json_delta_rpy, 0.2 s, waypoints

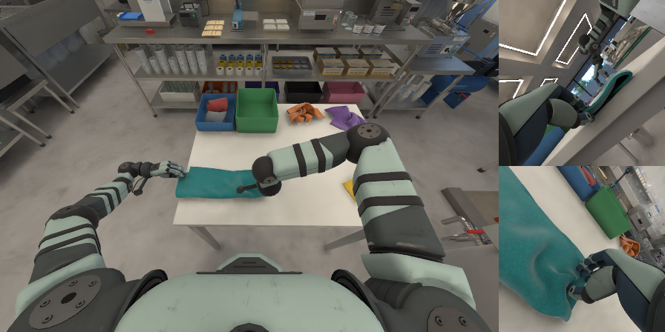R 440 -45 818, 0 1 -100, 100 -6 0, 29, tips 13 19 104, 18 61 105, 3 59 105, -10 56 102. L 476 280 814, 5 -77 -64, -5 64 -77, 0, tips 13 -30 106, 18 -42 106, 3 -42 106, -11 -38 102. Base. Head 0 56. Camera 125 2 1410, 56 0 -83, 0 -100 0

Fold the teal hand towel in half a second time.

{"right": {"position": {"x": -0.2, "y": 0.2, "z": -1.2}, "rotation": {"roll": 0.0, "pitch": 0.2, "yaw": 0.0}, "grip": 0.36, "thumb": {"thumb_x": 0.3, "thumb_y": 0.9, "thumb_z": 0.5}, "index": {"index_x": 0.3, "index_y": 0.8, "index_z": 0.2}, "middle": {"middle_x": -0.1, "middle_y": 0.0, "middle_z": 0.2}, "ring": {"ring_x": -0.1, "ring_y": 0.8, "ring_z": 0.0}}, "left": {"position": {"x": 0.1, "y": 0.2, "z": -0.5}, "thumb": {"thumb_x": 1.8, "thumb_y": -23.5, "thumb_z": -9.4}, "index": {"index_x": -1.9, "index_y": 14.1, "index_z": -6.7}, "middle": {"middle_x": 0.6, "middle_y": 7.7, "middle_z": -4.3}, "ring": {"ring_x": 0.0, "ring_y": 0.1, "ring_z": 0.0}}}
